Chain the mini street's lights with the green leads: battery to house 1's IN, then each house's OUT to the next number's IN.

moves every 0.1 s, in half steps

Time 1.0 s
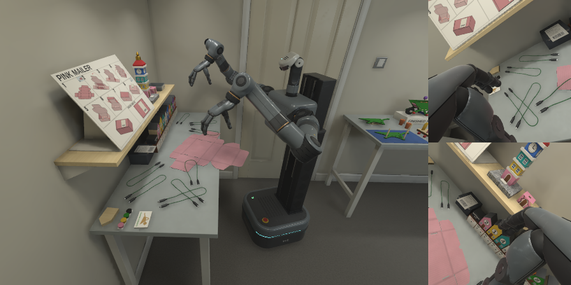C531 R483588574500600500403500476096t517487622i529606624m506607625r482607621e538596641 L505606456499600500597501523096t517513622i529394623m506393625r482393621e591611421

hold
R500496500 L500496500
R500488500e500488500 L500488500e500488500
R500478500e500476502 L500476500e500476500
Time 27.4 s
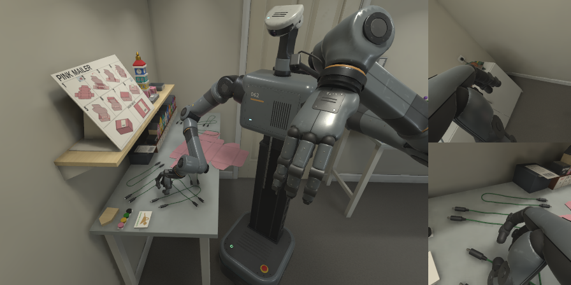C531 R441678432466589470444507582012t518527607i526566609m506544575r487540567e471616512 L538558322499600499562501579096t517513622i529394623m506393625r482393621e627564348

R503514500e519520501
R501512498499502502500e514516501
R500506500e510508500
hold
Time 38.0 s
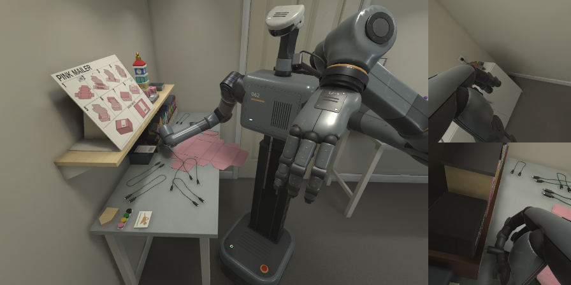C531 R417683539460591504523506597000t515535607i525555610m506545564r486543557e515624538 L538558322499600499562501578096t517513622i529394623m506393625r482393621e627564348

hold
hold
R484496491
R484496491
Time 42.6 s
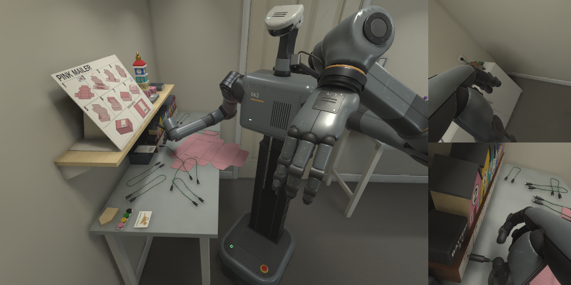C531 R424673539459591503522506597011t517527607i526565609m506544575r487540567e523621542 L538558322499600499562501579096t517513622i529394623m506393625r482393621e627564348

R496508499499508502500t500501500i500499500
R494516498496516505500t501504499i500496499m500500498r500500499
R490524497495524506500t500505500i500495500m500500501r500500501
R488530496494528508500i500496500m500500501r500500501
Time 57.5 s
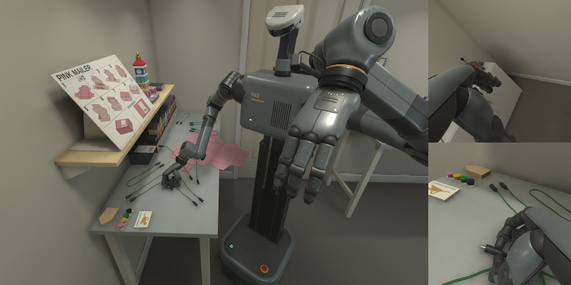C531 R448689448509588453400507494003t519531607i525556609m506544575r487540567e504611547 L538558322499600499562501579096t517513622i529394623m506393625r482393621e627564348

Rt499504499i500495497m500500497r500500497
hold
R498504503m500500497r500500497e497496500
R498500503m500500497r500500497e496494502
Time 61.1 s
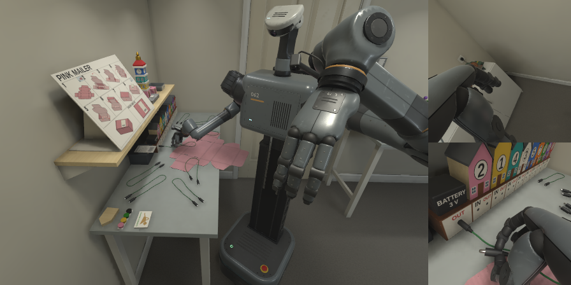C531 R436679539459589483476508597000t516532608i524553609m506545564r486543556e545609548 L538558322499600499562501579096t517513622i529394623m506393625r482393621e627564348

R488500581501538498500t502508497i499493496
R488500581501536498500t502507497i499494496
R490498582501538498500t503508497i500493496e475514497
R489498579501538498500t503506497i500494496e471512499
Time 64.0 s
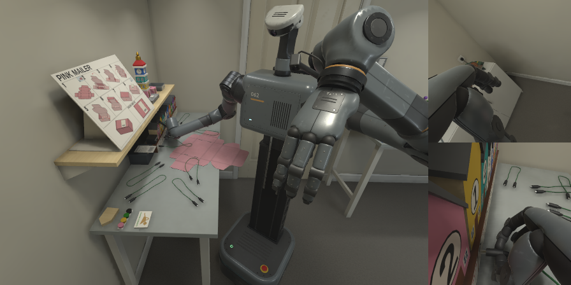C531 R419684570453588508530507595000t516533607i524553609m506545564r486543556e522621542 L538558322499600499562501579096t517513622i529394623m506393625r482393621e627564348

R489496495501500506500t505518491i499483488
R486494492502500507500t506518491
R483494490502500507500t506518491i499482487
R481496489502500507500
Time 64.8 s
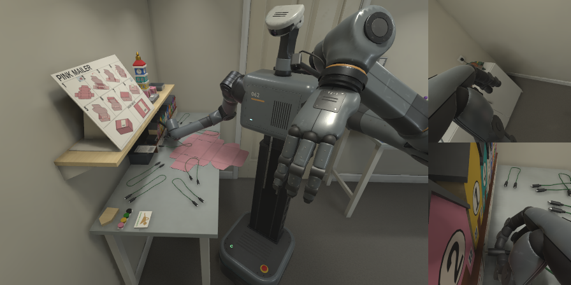C531 R417683570448585511531507595000t513535607i525554610m506545564r486543557e521622541 L538558322499600499562501578096t517513622i529394623m506393625r482393621e627564348

R478494486t507516492 L497502498
hold
hold
R484496491t507519489i498479483
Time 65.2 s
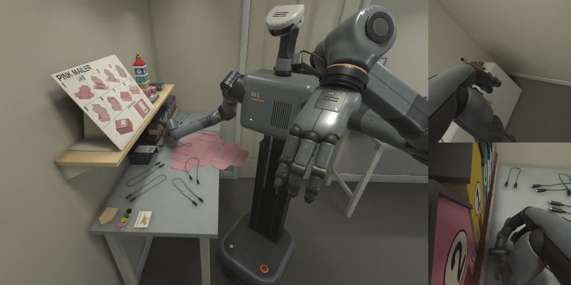C531 R417683570448585511531506595000t513536606i525554610m506545564r486543557e521622541 L538558322499600499562501578096t517513622i529394623m506393625r482393621e627564348

R489498495t509525484i498474477
R494500498t509526483i498473476e501494508
R500500500t507520488i498478483 L495502496
R501500498500498500500t503507497i499491495 L496500499
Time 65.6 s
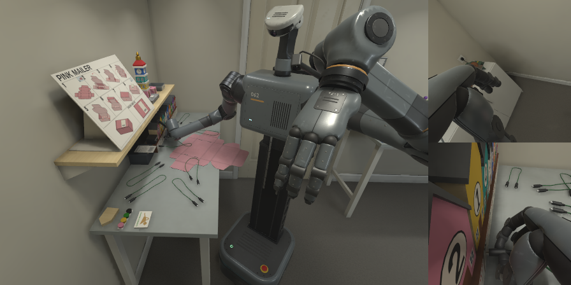C531 R417683570447584511530507595000t512537606i525554610m506545564r486543557e522621542 L538558322499600499562501579096t517513622i529394623m506393625r482393621e627564348

Rt501499500i500501500
R500500497t501498500 L497500500
Rt500497500i500502500
R499502502t500497500i500502500 L496500499
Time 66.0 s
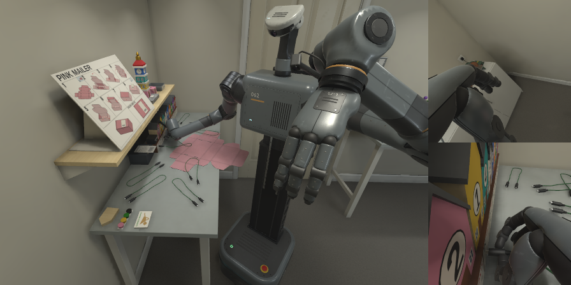C531 R417683570448584510530507595000t512534607i525556610m506545564r486543557e522621542 L538558322499600499562501579096t517513622i529394623m506393625r482393621e627564348

Rt501495500i501506499m500500502r500499501
Rt503496501i501506499m500499505r500499505
Rt504497501i501503499m500500506r500499505
Rt503500501m500500506r500499505
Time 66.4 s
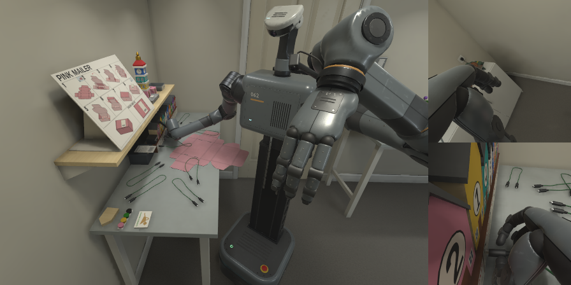C531 R417683570448585510529507595007t515530607i525562609m506544568r487542561e522621542 L537558322499600499562501579096t517513622i529394623m506393625r482393621e626564348

R501498498t502502500m500500505r500499505
R501496498t501502500m500499505r500499504 L503500500
R502490497t501500500i500501500r500499503
R510480497
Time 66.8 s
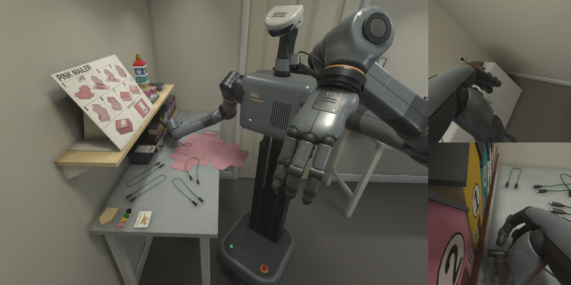C531 R417682570448585510530507595005t517531608i525562609m506544574r487541566e523621542 L537558322499600499562501579096t517513622i529394623m506393625r482393621e627564348

R518474499t500497500i500503500
R526470502t500497500
R527468500t500497500i500502500
R524474501
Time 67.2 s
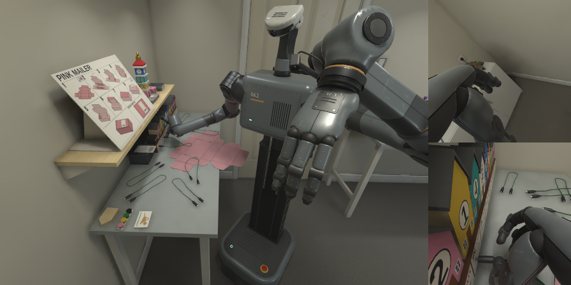C531 R422676570448585510530507595010t517528608i526565609m506544575r487540567e529619544 L537558322499600499562501579096t517513622i529394623m506393625r482393621e627564348

R516482499i500501500
R507492500
hold
hold
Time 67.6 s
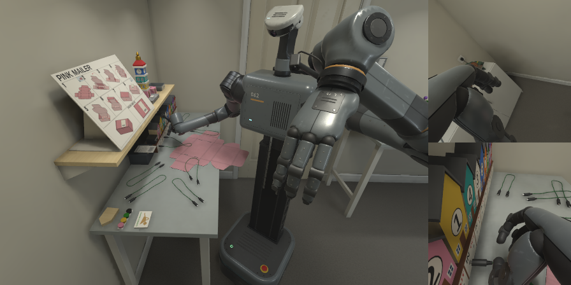C531 R425673570448585510530507595011t517527608i526566609m506544575r487540567e531618544 L537558322499600499562501579096t517513622i529394623m506393625r482393621e627564348

hold
R497508498497504500500t500502500i500498500e490500500
R494516495496510499500t501502499i500497499
R489524495494514498500t500502500i500498500
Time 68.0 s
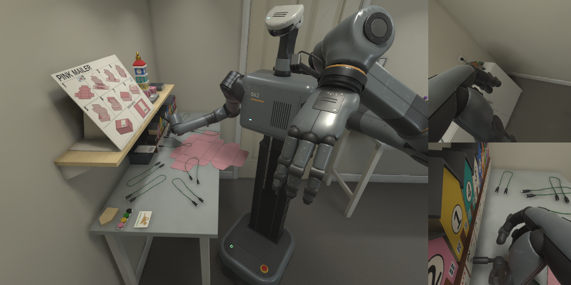C531 R424676569448585511534509594009t517529607i525564609m506544575r487540567e529619544 L538558322499600499562501579096t517513622i529394623m506393625r482393621e627564348

R486532495493516500500t500504500i500496500
R490532497494512501500
R496526499497506500500
R497520500t500498500
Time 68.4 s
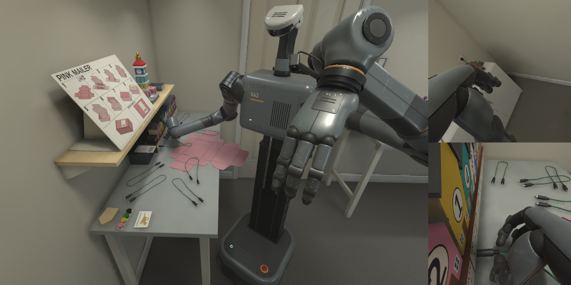C531 R422682569449585512541512591004t517532607i525560609m506544575r487540567e524623540 L537558322499600499562501579096t517513622i529394623m506393625r482393621e627564348

R496514499t501501499i500497498m500500499r500500499
R493506500t500499500i500499500m500500501r500500501
R492502501t500501500i500499500m500500501r500500501
R494500501t500505498i499496498m500500498r500500498
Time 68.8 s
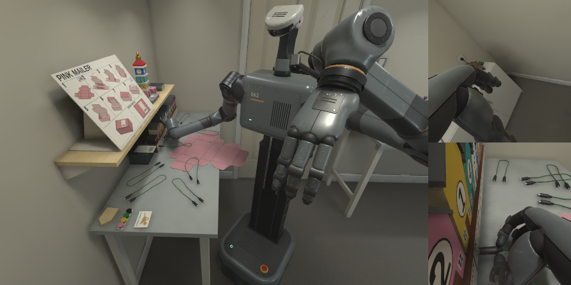C531 R420683569449585512541512591003t517532607i525559608m506544575r487540567e523623540 L537558322499600499562501579096t517513622i529394623m506393625r482393621e627564348

Rt500501500i500501500m500500499r500500499
Rt500500501i500502501m500500501
Rt500500501i500501501m500500501r500500501
Rt501504499i500495499m500500499r500500499
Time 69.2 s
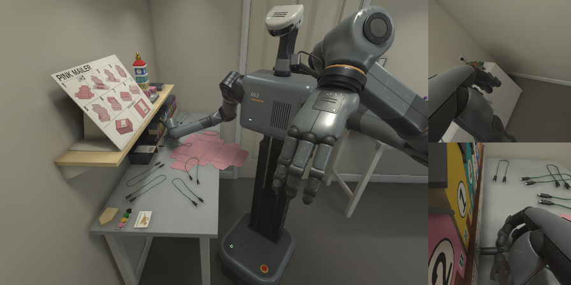C531 R420683569449585512541512591001t517534607i525559608m506544575r487540566e522623539 L538558322499600499562501579096t517513622i529394623m506393625r482393621e627564348

Rt500502500i500498500m500501500r500500501
Rt500504501i500496501m500500501
Rt500502499i500498499m500500501r500500501
Rt501506497i500495497m500500497r500500497
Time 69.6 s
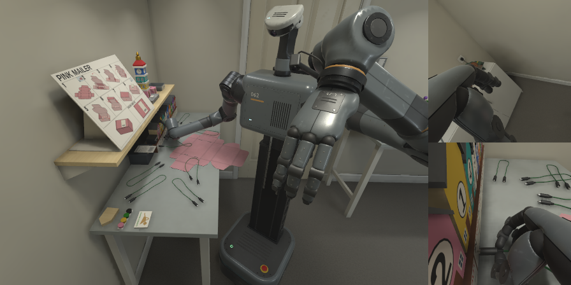C531 R420683569449585512541512591000t517535608i525556609m506544575r487540567e522623539 L538558322499600499562501579096t517513622i529394623m506393625r482393621e627564348

Rt502510494i500491494m500500497
Rm500500497r500500497
Rt502511495i499490495m500500497r500500497
R497498498m500500497r500500497
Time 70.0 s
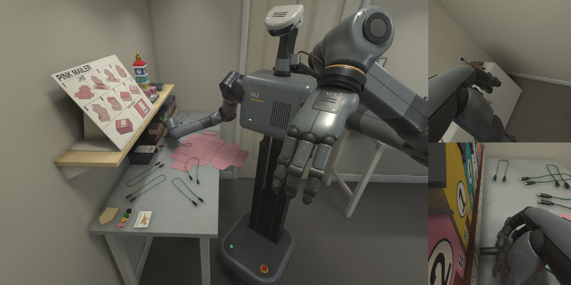C531 R420683569449585512541512590000t516537607i525555608m506544570r487540562e522623539 L537558322499600499562501579096t517513622i529394623m506393625r482393621e627564348

Rm500500497r500500497
R497498498500500500500t502510496m500500497r500500497
hold
Rt503509496i499490495m500500497r500501498
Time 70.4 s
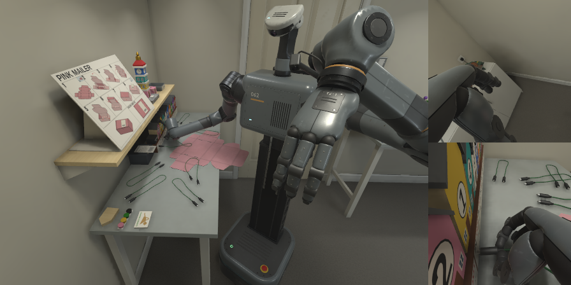C531 R420683569449585512541512590000t516539607i525555609m506544567r487540559e522623539 L538558322499600499562501579096t517513622i529394623m506393625r482393621e627564348

hold
R494500498t504514493i499485491m500500497r500501499
R491500496t504516491i499483489m500501498r500501499
R489500492i499483488r500501499
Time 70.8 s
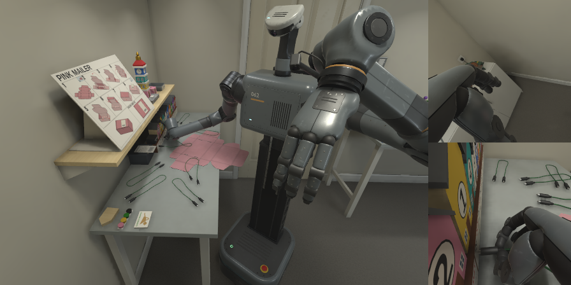C531 R420683569450585512542512590000t516540606i525555609m506544564r487542558e522624539 L538558322499600499562501579096t517513622i529394623m506393625r482393621e627564348

R487500491r500501499
R484498491
R479498487500498503500 L498502499
R478498486
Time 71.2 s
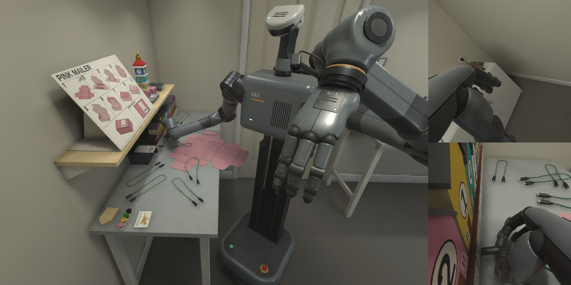C531 R420683569449585513543512590000t515542605i525556609m506545564r486543557e521624539 L538558322499600499562501578096t517513622i529394623m506393625r482393621e627564348

R475500487 L497500498
R475500487 L495502496
Re485496504
hold
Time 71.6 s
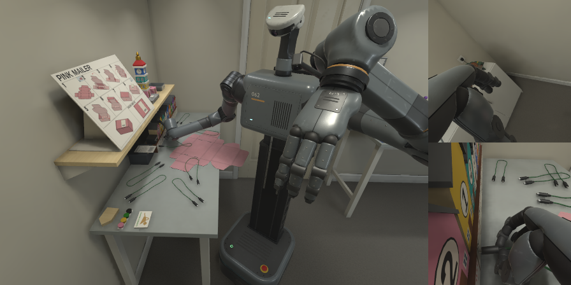C531 R419683569449585513543512589000t515542605i525556609m506545564r486543557e520624539 L538558322499600499562501578096t517513622i529394623m506393625r482393621e627564348

R477498488
hold
hold
R476500485500496503500
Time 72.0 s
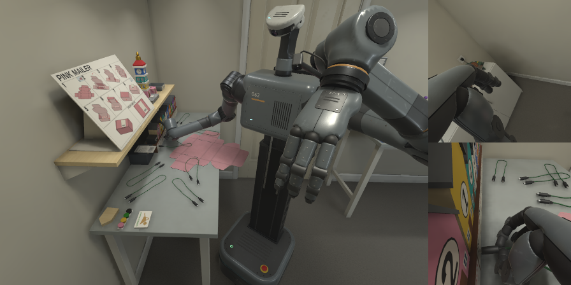C531 R419683568449585513543512589000t515542605i525557609m506545564r486543557e520624539 L539558322499600499562501578096t517513622i529394623m506393625r482393621e627564348

R476500485502496504500
R476500485502494504500
R481500489
R483498490500496503500
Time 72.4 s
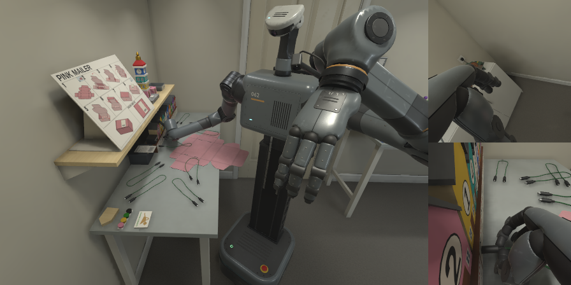C531 R418683568447584514543512590000t516542605i525557609m506545564r486543557e520624539 L538558322499600499562501579096t517513622i529394623m506393625r482393621e627564348

R483500490
R483504490
R483504490 L492500497
R484504491 L491500499
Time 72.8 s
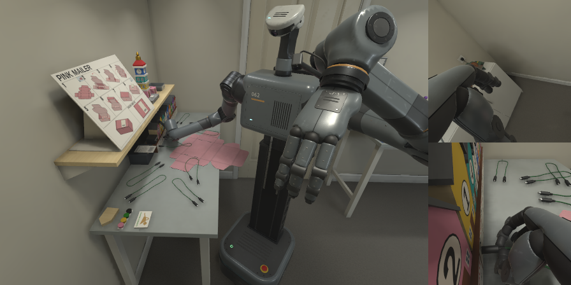C531 R418684568447583514543512590000t516542605i525557609m506545564r486543557e520624539 L538558322499600499562501579096t517513622i529394623m506393625r482393621e627564348

R484502491
R484498488
R484494488
R484492488
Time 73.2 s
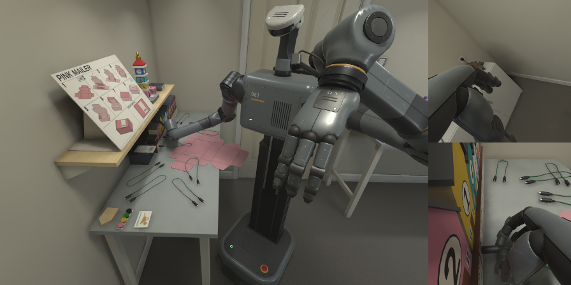C531 R418684568447584514543512590000t516542605i525557609m506545564r486543557e521624539 L538558322499600499562501579096t517513622i529394623m506393625r482393621e627564348

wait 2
R484496488
R484498488
R483500490
hold
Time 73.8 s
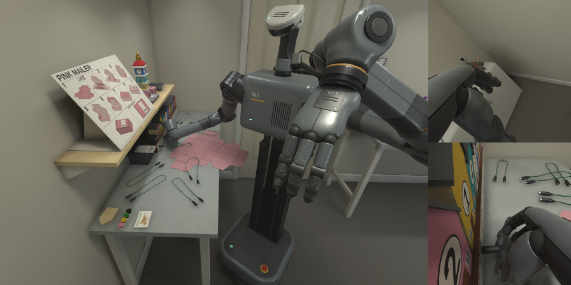C531 R418684568447583514543512590000t516543605i525557609m506545564r486543557e521624539 L538558322499600499562501579096t517513622i529394623m506393625r482393621e627564348

hold
hold
R489500492t506520487i498475481
R494500495t507522484i498473478
R498500496t507523484i498472477 L497502498
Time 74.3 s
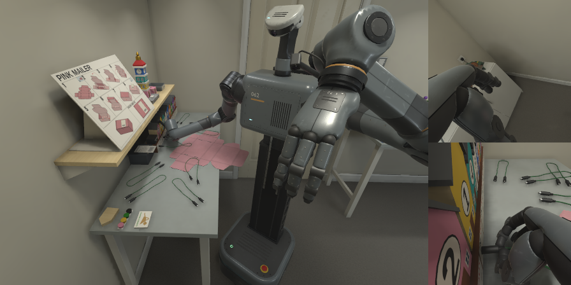C531 R418684568446583514542512590000t515543605i525557609m506545564r486543557e521624539 L538558322499600499562501579096t517513622i529394623m506393625r482393621e627564348

R502500497
R502500497
Rt507521485i498472477
R501500498t506514491i498479484m500499502r500499502 L498500499
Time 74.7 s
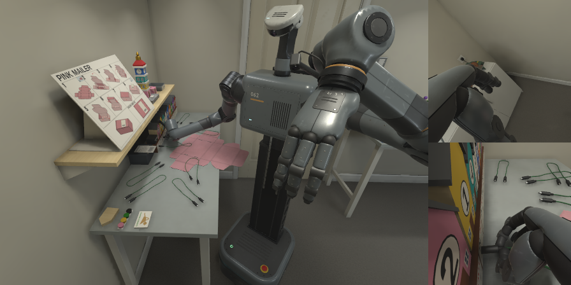C531 R419684568446583513542512590000t515544604i525557609m506545564r486543557e522624539 L538558322499600499562501579096t517513622i529394623m506393625r482393621e627564348

Rt504499499i500492494m500500506r500498506
Rt502489503i500503499m500498508r500499507
Rt502488503i500505500m500499508r500499506
Rt502489503i501506501r500499505
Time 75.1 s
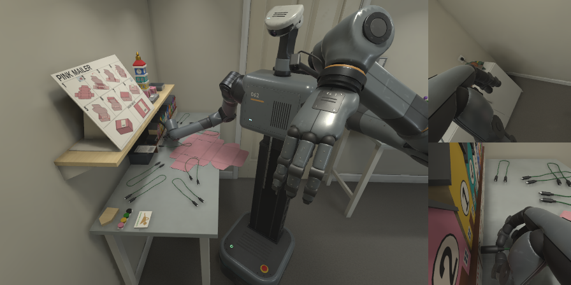C531 R419684568446583513541512590002t517533607i525560609m506543573r487541564e522624539 L538558322499600499562501579096t517513622i529394623m506393625r482393621e627564348

Rt501495501i501505500m500501503
Rt500499500i500501500 L500500500
hold
R502496501m500500501
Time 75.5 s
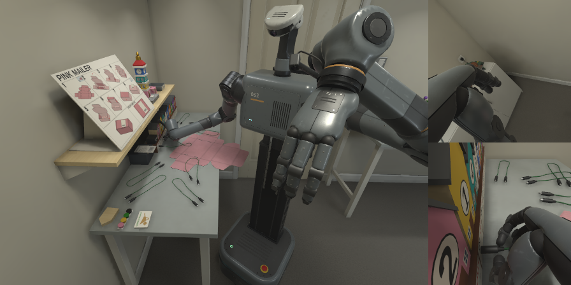C531 R419684568446583513541512590006t517530608i525562609m506544575r487540567e522624539 L537558322499600499562501579096t517513622i529394623m506393625r482393621e627564348

R504490501i500501500
R510480497i500501500 L503500500
R517472497t500497500i500503500
R526468499i500502500
